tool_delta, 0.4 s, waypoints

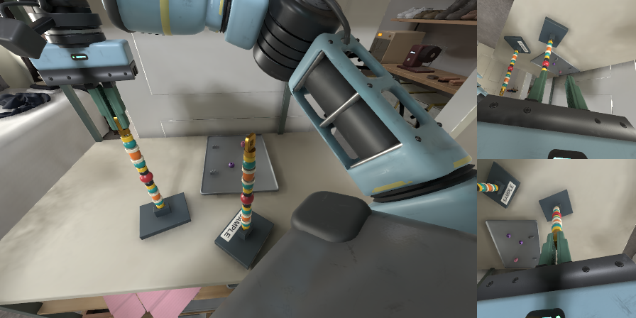R -219 151 285, 0 100 0, -96 0 -30, 5. L -400 171 189, 54 74 41, -61 0 79, 34. Base. Head -43 40. Camera 465, 0 65 76, 100 0 0

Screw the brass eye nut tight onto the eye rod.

R500500500501500603495 L500500500 B500500500 E501500
